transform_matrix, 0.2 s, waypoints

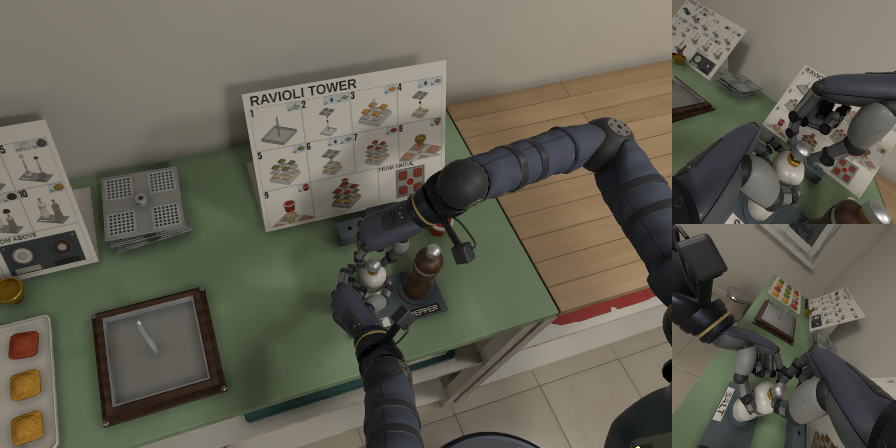R 541 -235 189, 1 3 -100, 90 44 2, 10, tips 15 31 124, 16 65 125, 7 45 62, -10 43 56, -22 42 51. L 544 -231 141, -14 -88 -45, -99 15 0, 31, tips 15 -14 124, 16 -75 125, 7 -45 63, -10 -42 56, -22 -41 51. Base. Camera 529 211 1015, 10 -51 -85, -95 -31 7
right matrix: -0.444 0.896 0.010 0.541 0.896 0.444 0.026 -0.235 0.019 0.020 -1.000 0.189; gripper: 0.010; thumb: 0.015 0.031 0.124; index: 0.016 0.065 0.125; middle: 0.007 0.045 0.062; ring: -0.010 0.043 0.056; little: -0.022 0.042 0.051
left matrix: -0.066 -0.988 -0.139 0.544 -0.448 0.154 -0.881 -0.231 0.891 0.004 -0.453 0.141; gripper: 0.031; thumb: 0.015 -0.014 0.124; index: 0.016 -0.075 0.125; middle: 0.007 -0.045 0.063; ring: -0.010 -0.042 0.056; little: -0.022 -0.041 0.051
base: 0.000 0.000 0.000

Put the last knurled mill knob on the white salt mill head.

right matrix: -0.444 0.896 0.010 0.539 0.896 0.444 0.026 -0.236 0.019 0.020 -1.000 0.187; gripper: 0.000; thumb: 0.016 0.043 0.121; index: 0.018 0.053 0.121; little: -0.021 0.041 0.052
left matrix: -0.067 -0.988 -0.139 0.542 -0.448 0.154 -0.881 -0.231 0.891 0.003 -0.453 0.141; gripper: 0.016; thumb: 0.016 -0.032 0.121; index: 0.017 -0.057 0.121; middle: 0.007 -0.045 0.062; ring: -0.011 -0.042 0.056; little: -0.021 -0.041 0.052
